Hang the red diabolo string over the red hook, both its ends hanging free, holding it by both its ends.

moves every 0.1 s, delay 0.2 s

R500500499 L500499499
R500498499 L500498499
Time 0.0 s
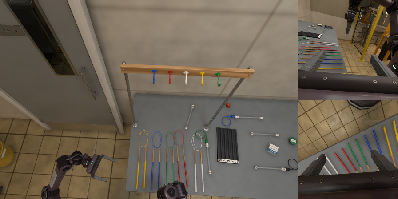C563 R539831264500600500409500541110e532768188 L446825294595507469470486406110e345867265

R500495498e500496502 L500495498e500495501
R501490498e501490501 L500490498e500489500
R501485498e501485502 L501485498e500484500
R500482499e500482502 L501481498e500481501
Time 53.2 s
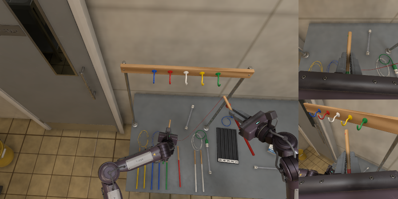C563 R585693333450545574583501555009e640720240 L534820356514566574598500481009e456753280

hold
hold
hold
hold
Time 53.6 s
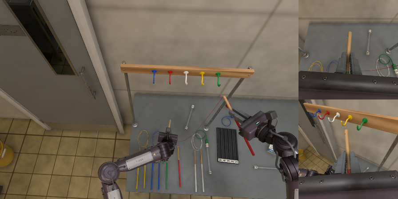C563 R585693333450545574583501555009e640720240 L534820356514566574598500481009e456753280

hold
hold
R499487498 L499507504499500500500
R498475498e478480499 L499516510497500500500
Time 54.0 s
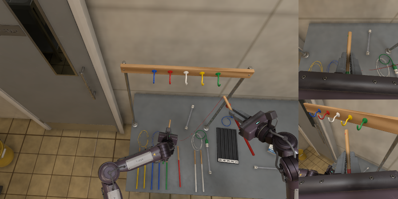C563 R585693333450545574583501555009e640720240 L534820356514566574598500481009e456753280

R497469499e470473495 L499524516496500501500
R497468499e466472493 L499529520495500501500
R498473498e469477494 L502533520494500501500
R500481498e476485496 L506534517494500501500
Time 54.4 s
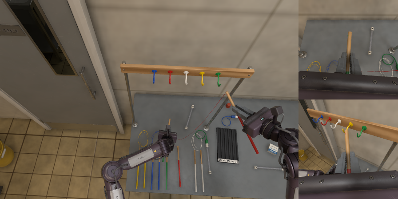C563 R585681333450545574583501555009e628710238 L534831363513570570598500482009e460758283

R501489498e486492499 L514533508495500501500
L519531497495500501500
L518527483496499501500
L513524472497499500500
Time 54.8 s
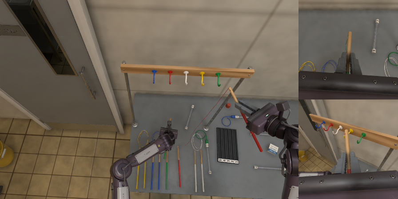C563 R585675333450545574583501555009e622706236 L540845367512577563598500482009e471766285

L508522466498499500500
L504521463498498500500
L503522461497498500500e503507499
L502521461497497501500e505508500
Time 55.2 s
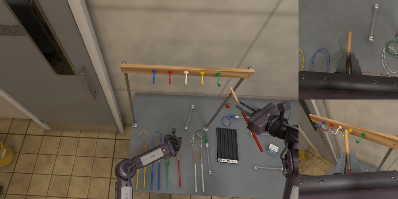C563 R585675333450545575583501555009e622706236 L544856354510579561599500484009e473771285

L502522461498497501500
L501523461498497500500
L499523464498496500500
L498523468498495500500
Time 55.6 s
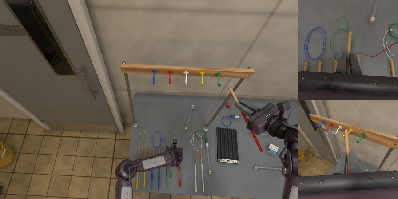C563 R585676333450545574583501555009e622706236 L546866337507581558599500488009e474775285

L499524472498495500500
L499523477498496501500
L499519485
L499515493500499500500
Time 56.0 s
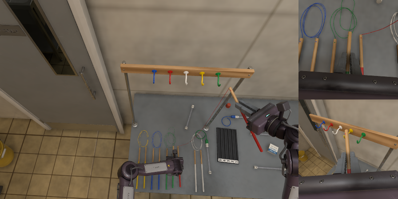C563 R585676333450545574583501555009e622706236 L545877325503583556600500495009e476783285

L499511498
L499507499
hold
L499500499
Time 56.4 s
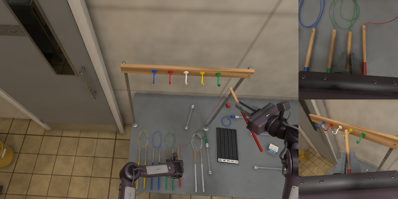C563 R585676333450545574583501555009e622706236 L545882324502583556600500496009e478786284

hold
hold
hold
hold
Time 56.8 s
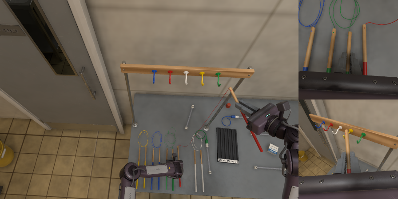C563 R585676333450545574583501555009e622706236 L545882324502583556600500496009e478786284

L500500500
hold
hold
hold
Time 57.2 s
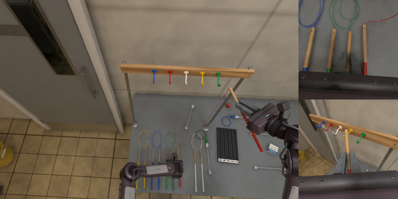C563 R585675333450545575583501555009e622706236 L545882324502583556600500496009e478786284

hold
hold
hold
hold
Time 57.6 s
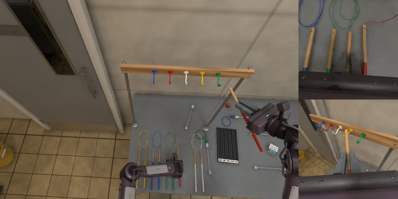C563 R585676333450545574583501555009e622706236 L545882324502583556600500496009e478786284

hold
hold
hold
hold
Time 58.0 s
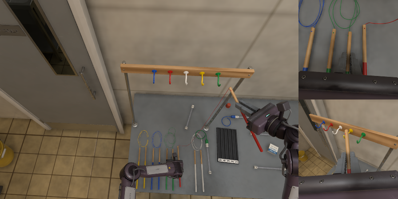C563 R585676333450545575583501555009e622706236 L545882324502583556600500496009e478786284

hold
hold
hold
L499500499500500500519
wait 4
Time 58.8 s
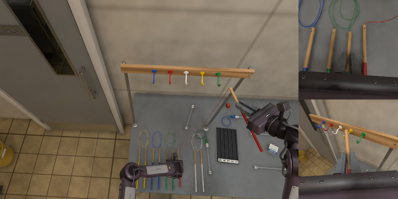C563 R585676333450545575583501555009e622706236 L545882324502583556600500496009e478786284

hold
hold
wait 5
L499497499
L499493499
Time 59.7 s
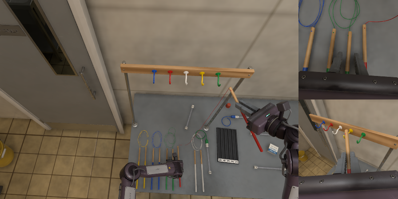C563 R585676333450545575583501555009e622706236 L545882324502583556600500496028e478786284

L501490499501500499500
L505489499502500500500
L508492498
L509497498
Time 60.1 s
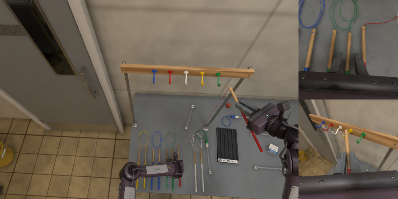C563 R585676333450545574583501555009e622706236 L546880324502582557600500496028e478785284

L506500498
hold
L500499499
hold
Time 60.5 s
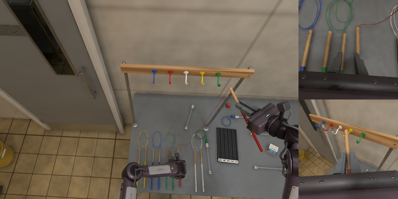C563 R585676333450545575583501555009e622706236 L549879323502582557600501496028e481786284

hold
L499501499500500494500
L499503499500500489500
L497503500500500492500
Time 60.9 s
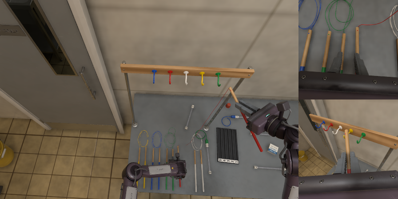C563 R585676333450545574583501555009e621706236 L550879323503582557600499496028e479786284

L498501499500500497500
L501500499
L504500499
L505500499
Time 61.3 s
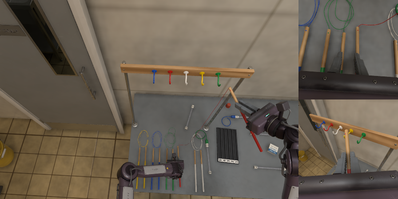C563 R585675333450545574583500555009e622706236 L549880323510581557599490496028e475786284

L504500499
L503500499
L502500499
L501496499
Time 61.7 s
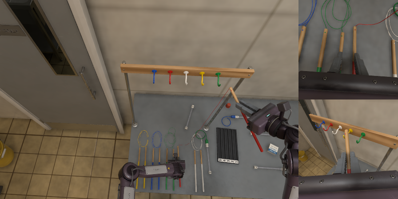C563 R585676333450545575583501555009e622706236 L551880323510581557599490496027e476786284

L501494501e504494501
L507495510501498505500e523499499
L512498517502496510500
L510499511502497508500
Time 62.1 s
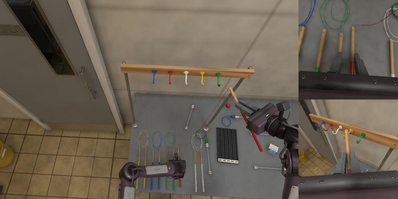C563 R585676333450545575583501555009e622706236 L552878324509581557600491496028e481785284

hold
hold
L498498499
hold
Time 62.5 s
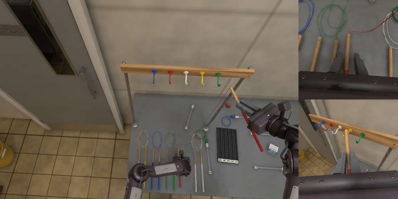C563 R586676333450545575583501555009e622706236 L556878329500581559600500500028e488787283

hold
hold
hold
L500499498
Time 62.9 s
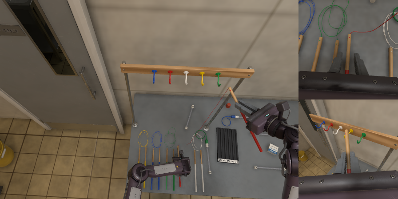C563 R585676333450545575583501555009e622706236 L556878329500581559600500500028e488787283

hold
L499499499
hold
hold
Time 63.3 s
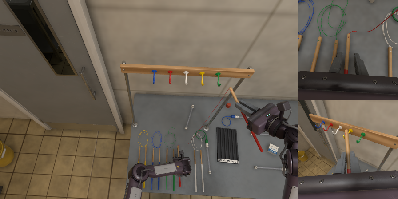C563 R585676333450545575583501555009e622706236 L556878328500581559600500500028e488787283

hold
hold
hold
hold
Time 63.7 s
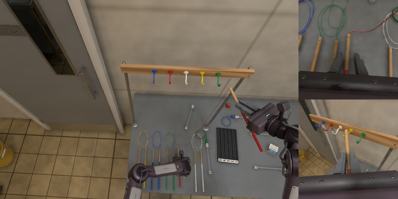C563 R585676333450545574583501555009e622706236 L556878329500581559600500500028e488787283

hold
hold
hold
hold
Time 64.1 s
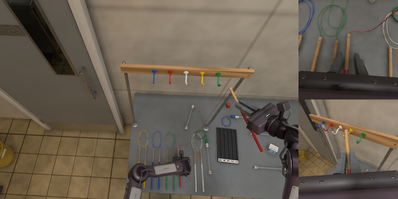C563 R585676333450545574583501555009e622706236 L556878329500581559600500500028e488787283

L499505499
L498511499
L498510498
L498506498
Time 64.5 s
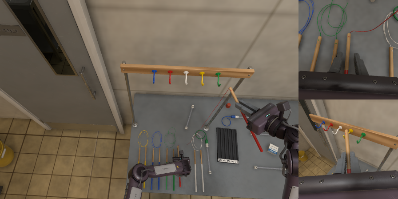C563 R585676333450545575583501555009e622706236 L556881329500581559600500500028e489788283

L498503499
hold
hold
hold
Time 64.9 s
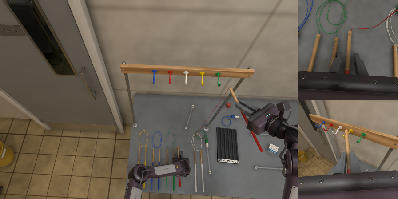C563 R585675333450545575583501555009e622706236 L556882328500581559600500500027e489789282

L499500499500500500473
hold
hold
hold
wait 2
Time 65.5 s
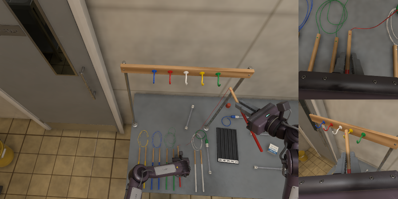C563 R585676333450545575583501555009e622706236 L556882328500581559600500500009e489789282

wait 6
L499498500
L500491501
L500480503
L499465506
R496499498 L496453508500501500500
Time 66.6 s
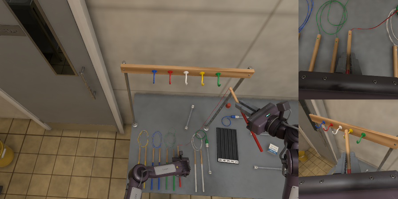C563 R585676333450545574583501555009e622706236 L556880329500581559600500500009e488787283

R488500499500499500500 L488450510500503500500
R478502500501498500500 L479452510501505500500
R466504502501497500500 L472455511502507499500e461469501
R459504502501497501500 L468459510502509499500
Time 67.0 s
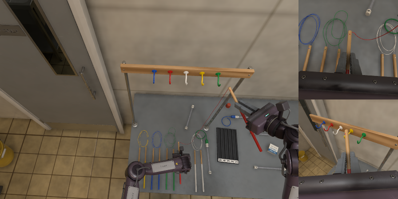C563 R583676333450544574583501556009e622706237 L553861333502580559600500496009e479776285

R456504502502497501500 L466461509501510500500
R457504501502497501500 L465461509501510500500
R458505501501496501500 L464463509502510499500
R458504502501496501500 L463464509502511499500
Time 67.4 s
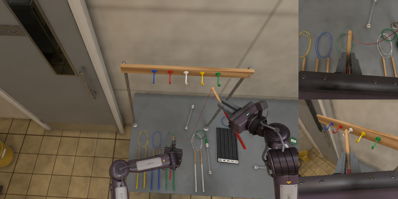C563 R565678335446543573580500559009e621708241 L538843338511579560598500483009e458764283

R457504502502497501500 L462464509502511499500
R456505502502497501500 L461465509502511499500
R457505502502497501500 L461465508502511500500
R459504502501497501500 L462465508502511500500
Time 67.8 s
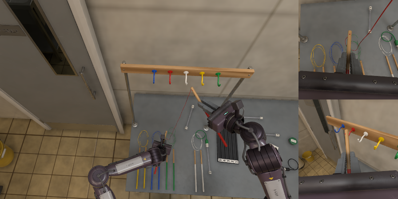C563 R547680336442540571577500563009e617708246 L522827342522577560594499467009e436758272

R466503501501497501500 L462465508501511499500e471492472
R474503501501497500500 L464466508501511499500
R482502500 L471472506502509500500
R488501500501499501500 L480480504501506500500
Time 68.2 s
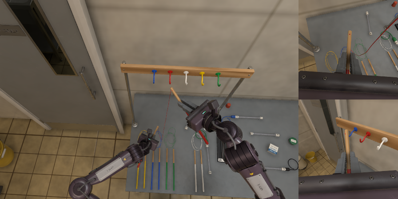C563 R530682337439539569574500567009e610708250 L505812346533575557587499451009e422755259

R495500499 L491489502
R500500499
L502500499
hold
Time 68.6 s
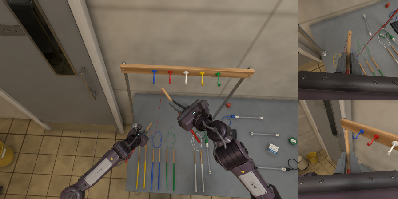C563 R524683338437538568573500568009e609708251 L497805347537574556583500445009e419754255

hold
hold
R502499497
R503499497 L501500498
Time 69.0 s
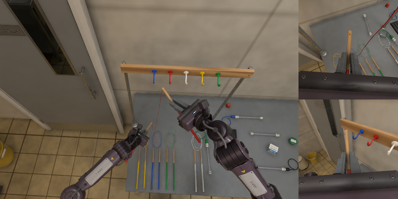C563 R525683338437538568573500568009e609708251 L498805347537574556584500445009e419754255

R503499498
hold
hold
hold
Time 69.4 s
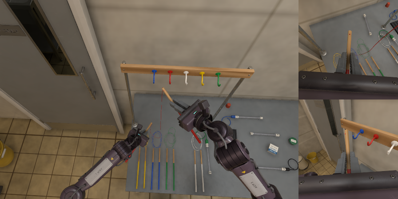C563 R525683338437538568573500568009e609708251 L498805347537574556584500445009e419754255

hold
hold
hold
hold
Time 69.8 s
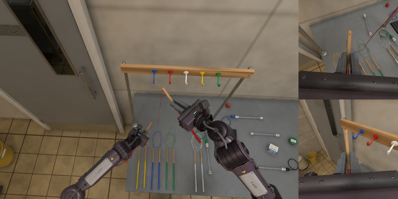C563 R525683338437538568573500568009e609708251 L497805347537574556584500445009e419754255

hold
hold
hold
hold
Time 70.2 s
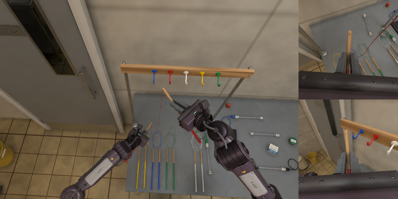C563 R525683338437538568573500568009e609708251 L498805347537574556584500445009e419754255

hold
hold
hold
hold
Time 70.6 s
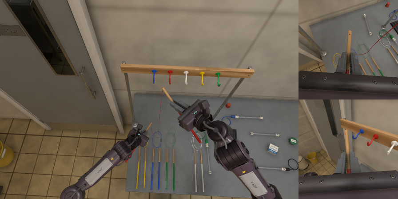C563 R525683338437538568573500568009e609708251 L498805347537574556584500445009e419754255

hold
hold
hold
hold
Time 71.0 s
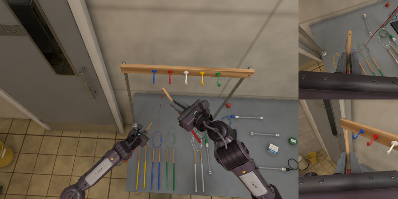C563 R525683338437538568573500568009e609708251 L498805347537574556584500445009e419754255

hold
hold
hold
hold
